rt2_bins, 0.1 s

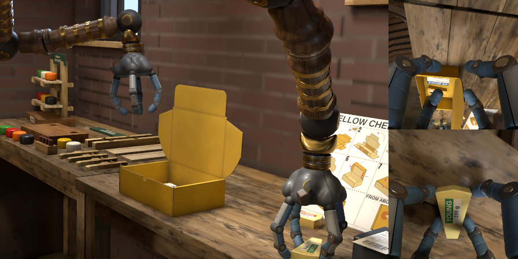R 605 -415 21, 0 0 -100, 14 99 0, 72, tips 0 -55 179, 56 0 179, 1 37 179, -39 -1 179. L 521 350 227, 4 -20 -98, 49 86 -16, 65, tips 0 42 179, 43 0 178, 0 -43 178, -43 0 179. Base. Camera -165 -1270 452, 48 86 -16, 88 -48 4

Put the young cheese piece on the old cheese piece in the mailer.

0 128 128 128 128 128 128 179 128 131 128 124 128 127 128 124 127 132 128 126 128 128 128 128 128 128 169 128 128 128 128 128 128 128 128 128 128 128 128 128 128 128
